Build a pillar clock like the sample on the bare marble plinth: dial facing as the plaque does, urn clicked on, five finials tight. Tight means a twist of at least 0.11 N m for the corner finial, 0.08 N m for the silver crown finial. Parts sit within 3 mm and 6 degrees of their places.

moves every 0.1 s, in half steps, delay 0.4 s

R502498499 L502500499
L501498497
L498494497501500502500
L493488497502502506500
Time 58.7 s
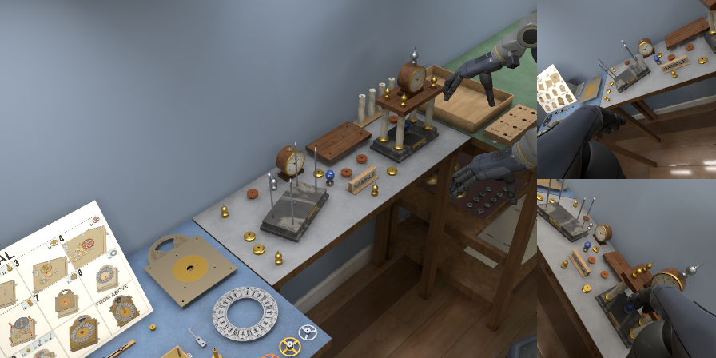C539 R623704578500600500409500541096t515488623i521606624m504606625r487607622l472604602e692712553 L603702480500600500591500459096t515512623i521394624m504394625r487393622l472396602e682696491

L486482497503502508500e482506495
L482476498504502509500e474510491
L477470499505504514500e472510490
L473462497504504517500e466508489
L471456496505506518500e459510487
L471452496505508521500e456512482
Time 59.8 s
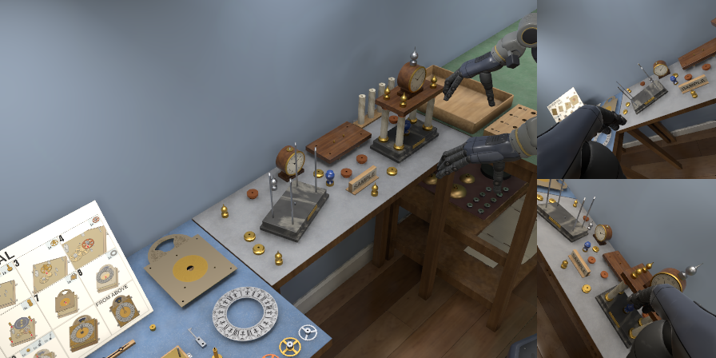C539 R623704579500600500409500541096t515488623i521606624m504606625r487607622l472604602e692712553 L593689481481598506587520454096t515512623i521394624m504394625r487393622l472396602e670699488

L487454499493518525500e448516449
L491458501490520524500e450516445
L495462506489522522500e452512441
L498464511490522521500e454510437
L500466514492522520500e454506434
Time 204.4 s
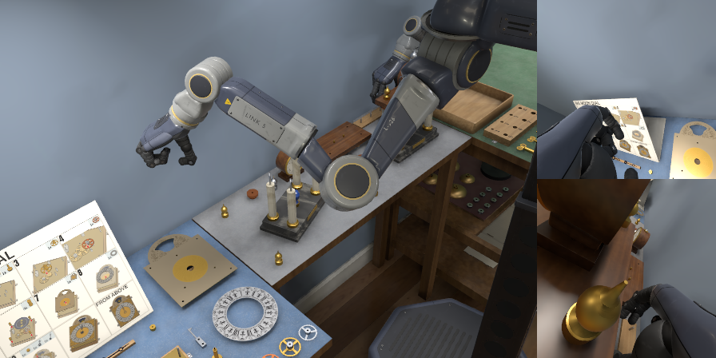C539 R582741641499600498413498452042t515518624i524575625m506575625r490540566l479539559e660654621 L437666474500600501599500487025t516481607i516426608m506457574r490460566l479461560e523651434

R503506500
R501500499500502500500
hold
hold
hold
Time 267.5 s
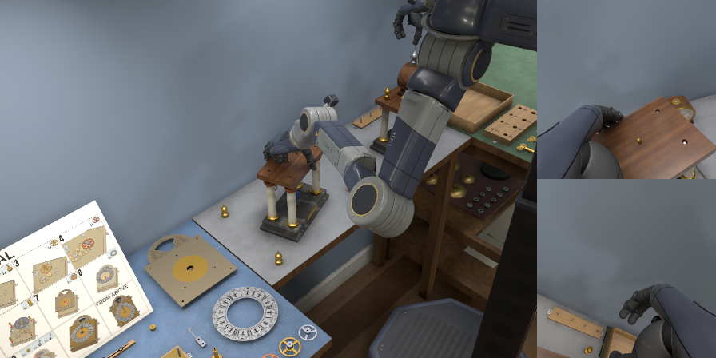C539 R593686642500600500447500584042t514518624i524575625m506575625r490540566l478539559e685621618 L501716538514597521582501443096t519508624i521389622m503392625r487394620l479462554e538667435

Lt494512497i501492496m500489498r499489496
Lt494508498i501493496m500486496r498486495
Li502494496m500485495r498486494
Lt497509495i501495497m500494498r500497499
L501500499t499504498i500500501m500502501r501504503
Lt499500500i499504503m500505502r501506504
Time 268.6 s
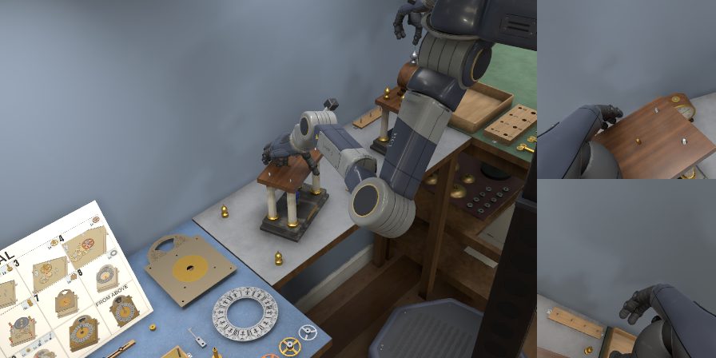C539 R593686642500600500447500584042t514518624i524575625m506575625r490540566l478539559e685621618 L501719538514597521582501443096t512520620i523383619m503381623r486384618l479462554e538667436

hold
L500498497
L501486499
L501472499
L500468494
L494468489499498501500
L479476470496494502500
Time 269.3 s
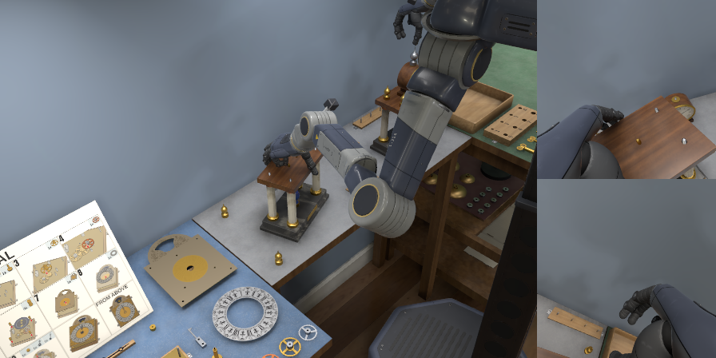C539 R593686642500600500447500584042t514518624i524575625m506575625r490540566l478539559e685621618 L501719538514597521582501443096t513516622i522385620m504384624r486386619l479462554e538667435

L465486449493490502500e498476476
L452492431492486503500e503472467
L444492419492484503500e507472466
L440498415492482503500e510474468
L438506416492482503500
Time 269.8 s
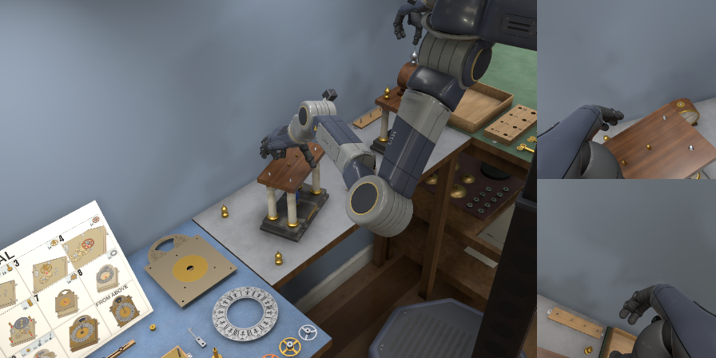C539 R593686642500600500447500584042t514518624i524575625m506575625r490540566l478539559e685621618 L499711535513597520583501444096t513516622i522385620m504384623r486386619l479462554e537665433

L438514419492482503500
L437518421492482503500
L437520421492482506500e505488488
L439522422492482506500
L440522420492482503500
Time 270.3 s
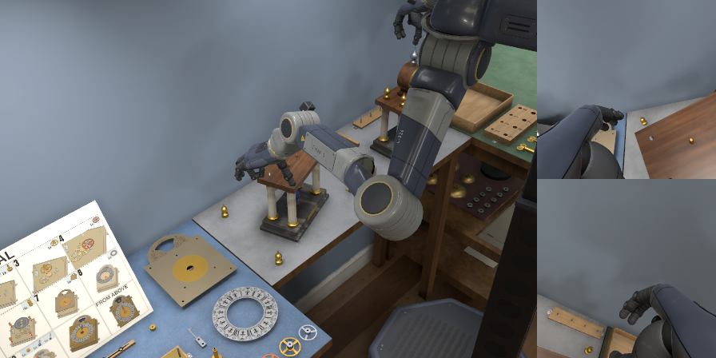C539 R593686642500600500447500584042t514518624i524575625m506575625r490540566l478539559e685621618 L483711514508599514591499458096t513516622i522385620m504384623r486386619l479462554e539657425

L440520420492480503500
L443516426492482503500e489492500
L451516436492486503500e483490504
L460510449493488502500
L473506464496492502500
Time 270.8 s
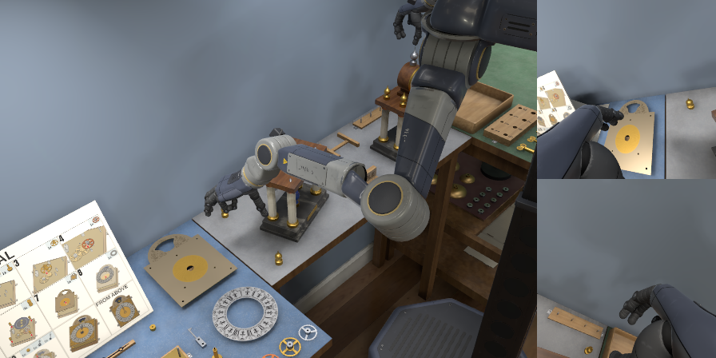C539 R592686642500600500447500584042t514518624i524575625m506575625r490540566l478539559e685621618 L465717492503600507597499474096t513516622i522385620m504384623r486386619l479462554e541655422

L488504481496496502500
hold
hold
hold
hold
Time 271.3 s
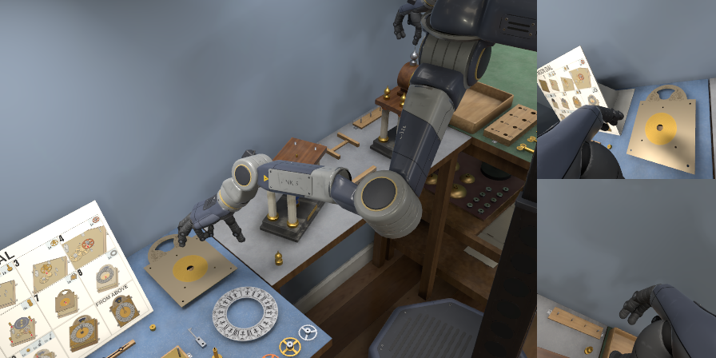C539 R592686642500600500446500584042t514518624i524575625m506575625r490540566l478539559e685621618 L452721476501600501599500487096t513516622i522385620m504384623r486386619l479462554e538653422

hold
L501498501
hold
hold
hold
Re503514497
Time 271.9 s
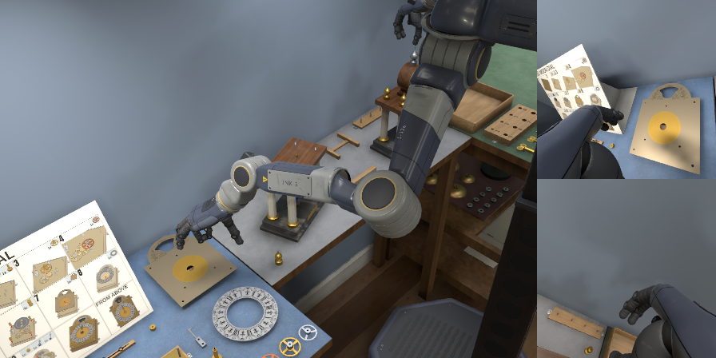C539 R592686642500600500447500584042t514518624i524575625m506575625r490540566l478539559e685621618 L452721475500600500599500487096t513516622i522385620m504384623r486386619l479462554e538653422

Re505548488
Re505566483 L503500500
Re502570480
Re498570479
Re493570478
Re489564476
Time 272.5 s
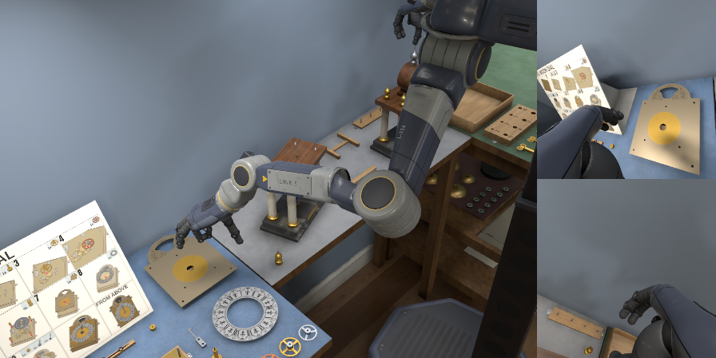C539 R592686642500600500446500584042t514518624i524575625m506575625r490540566l478539559e686626616 L452721475500600500599500487096t513516622i522385620m504384623r486386619l479462554e538653423

hold
Re497514494
hold
hold
R502512504500494500500t501506500i500495500m500495500
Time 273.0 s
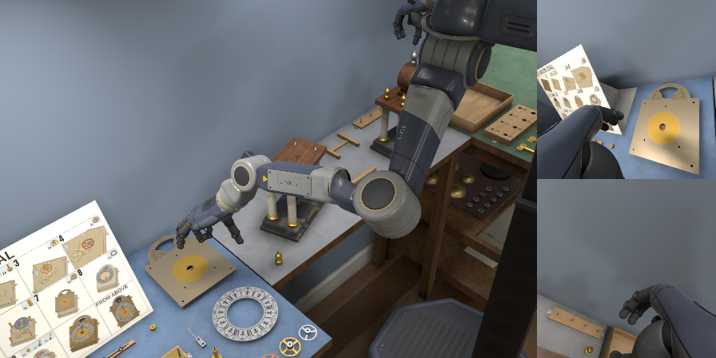C539 R592686642500600500446500584042t514518624i524575625m506575625r490540566l478539559e685645610 L452721475500600500599500487096t513516622i522385620m504384623r486386619l479462554e538653423

R502526510500486500500
R505542513500478500500i500495500m500495500
R506556517501472501500t500501500i499499500m500499500
R509564519500468503500t500506499i499497500m500498500r500500499
R508568521499466501500t500502500i500498500m500498500r499500500e510488498
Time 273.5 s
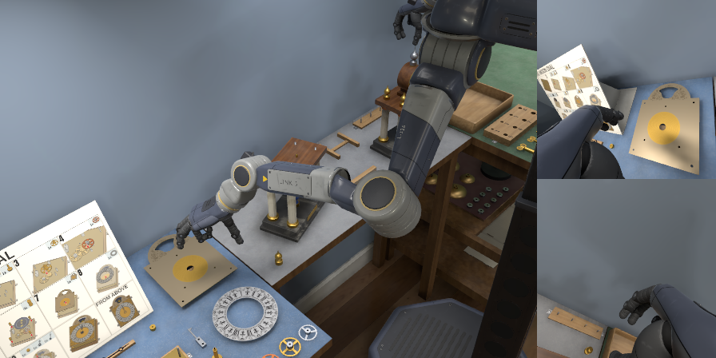C539 R592687642500600500445500583040t515519625i524574625m506574625r490540566l478539559e685646609 L452721475500600500599500487096t513516622i522385620m504384623r486386619l479462554e538653423

R508570521500464500500t500505499i500497499m500497499e499482513
R508572521500462500500t500499500i501500500m501500500r500500501
R508572521501462501500m500500501
R509572519501464501500i500501501m500500501
R509572514501464501500
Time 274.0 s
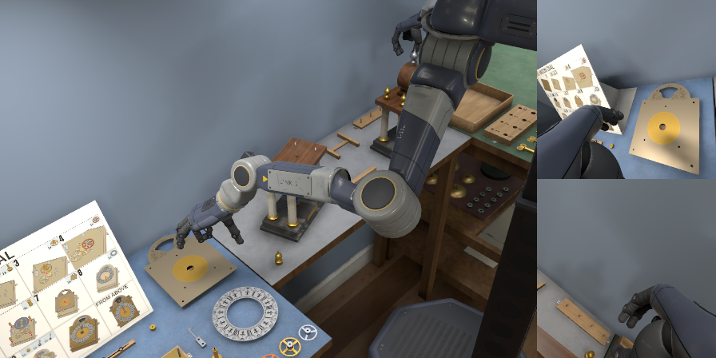C539 R594703647500600499425500566027t515526624i523568625m506569625r490540565l478539559e688646606 L452721475500600500599500487096t513516622i522385620m504384623r486386619l479462554e538653423

R509574508501464501500
R509576508501464501500
R506576508501462501500
R505570507500464500500
R506560505500470500500
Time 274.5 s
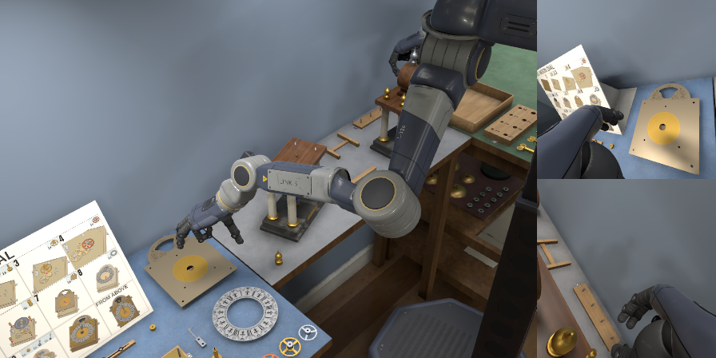C539 R595723652500600499407500536027t515526624i524568626m506568626r490540566l478539559e684645611 L452721475500600500599500487096t513516622i522385620m504384623r486386619l479462554e538653423

R504550504503478500500e465526503
R504538501503486500500e473516505
R503520500
hold
hold
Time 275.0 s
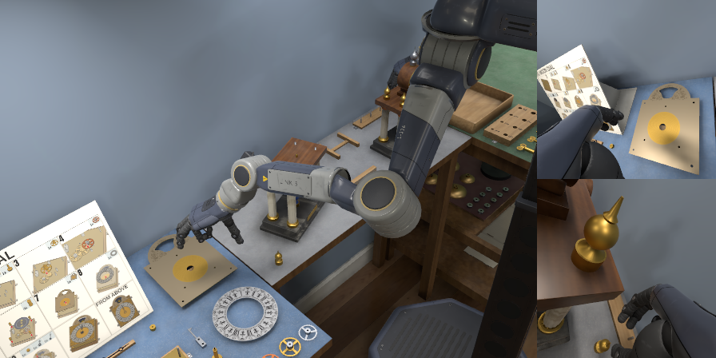C539 R597743655500600499400500504027t515526624i524568626m506568626r490540566l478539559e674659609 L452721475500600500599500487096t513516622i522385620m504384623r486386619l479462554e538653423

R503498500
hold
hold
R501500501
R503500503
hold
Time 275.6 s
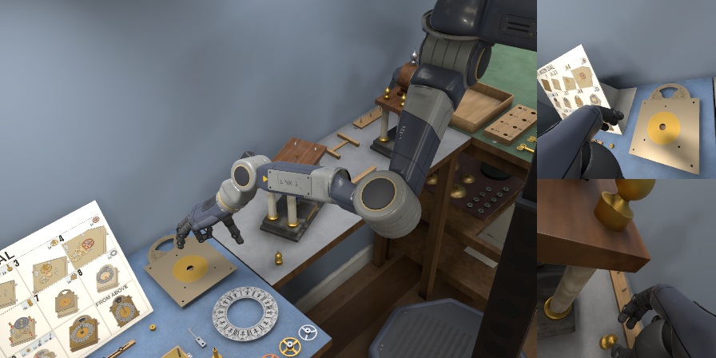C539 R597748655500600500400500498027t515526624i524568626m506568626r490540566l478539559e670661610 L452721475500600500599500487096t513516622i522385620m504384623r486386619l479462554e538653423

hold
hold
R503506497
R503516497
R503524497
R501528499
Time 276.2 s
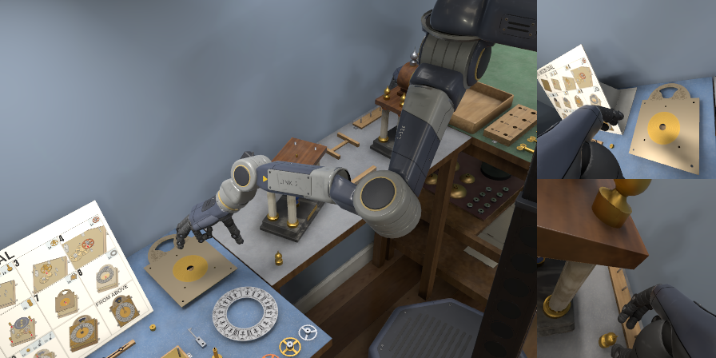C539 R597749656500600500400500498027t515526624i524568626m506568626r490540566l478539559e670661610 L452721475500600500599500487096t513516622i522385620m504384623r486386619l479462554e538653423

R500524497
R500518497
R501508499500500500500
hold
hold
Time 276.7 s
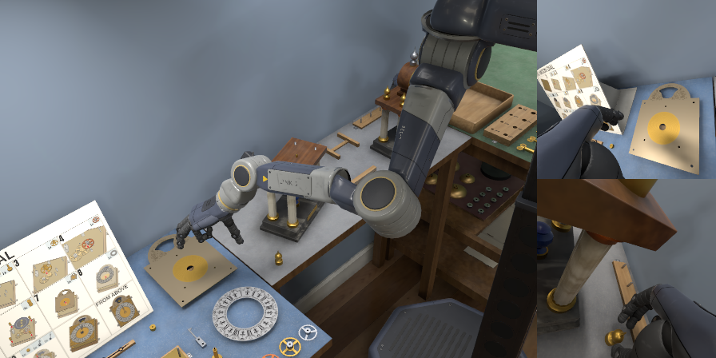C539 R597754655500600500400500498027t515526624i524568626m506568626r490540566l478539559e667664609 L452721475500600500599500487096t513516622i522385620m504384623r486386619l479462554e538653423

Rt500504501i500494500m500494500
hold
Rt500505500i500493499m500494499
Rt500506500i500493500m500494500
Rt500506500i500494500m500495500
Rt500501500i500495500m500498500
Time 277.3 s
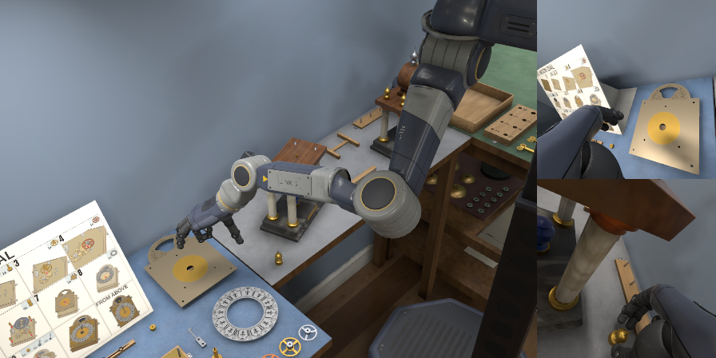C539 R597756655500600500400500498023t515527625i524565626m506565626r490540566l478539559e666665608 L452721475500600500599500487096t513516622i522385620m504384623r486386619l479462554e538653423

Rt500505499i500497499m500498499
Rt501512496i499495498m500495497r500500498l501500499
Rt501519494i498493497m499492496r500500497l501500497
Rt501517494
R500490497t501516495i498492497r500500497l501500497
